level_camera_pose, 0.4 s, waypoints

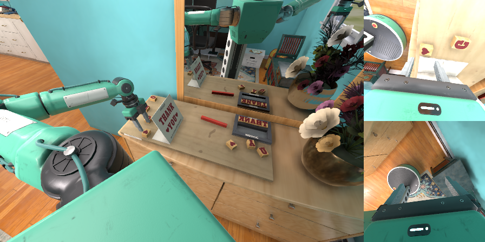R 528 268 -231, 0 100 0, 64 0 -77, 110. L -186 520 503, 26 96 -11, 37 0 93, 54. Base. Head 50 44. Camera 615, 0 70 71, 100 0 0
R632567192500600500564500423110 L453630376526596489537500593054 B500500500 E500500

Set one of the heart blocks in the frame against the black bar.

L452641377526596489537500593054
